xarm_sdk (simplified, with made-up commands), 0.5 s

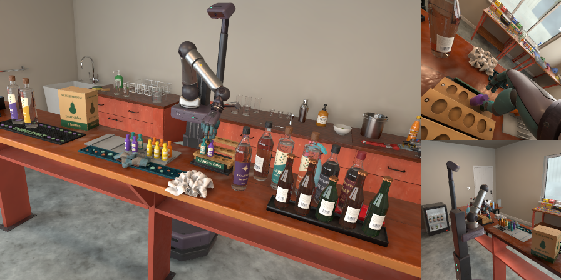R 508 341 154, 0 -1 -100, 99 -11 0, 27, tips 15 26 125, 24 68 126, 6 68 125, -10 41 64, -22 39 59. Base. Camera 1826 819 674, -88 -32 -35, -37 92 9
arm.set_servo_cartesian([507.5, 341.4, 153.7, 179.8, 0.3, 83.9])
arm.set_gripper_position(241)
arm.move_thumb(15.0, 25.7, 124.6)
arm.move_index(23.6, 67.7, 125.8)
arm.move_middle(6.4, 68.2, 125.1)
arm.move_ring(-9.7, 41.2, 64.1)
arm.move_little(-21.5, 39.3, 59.3)
base.move(0.0, 0.0, 0.0)

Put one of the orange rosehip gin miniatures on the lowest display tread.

arm.set_servo_cartesian([528.8, 219.2, 170.5, 179.9, 0.2, 109.8])
arm.move_thumb(14.9, 26.1, 124.6)
arm.move_index(23.6, 67.6, 125.9)
arm.move_middle(6.5, 68.3, 125.0)
arm.move_ring(-9.6, 40.2, 65.5)
arm.move_little(-21.1, 39.3, 59.4)
base.move(0.0, 0.1, 0.0)
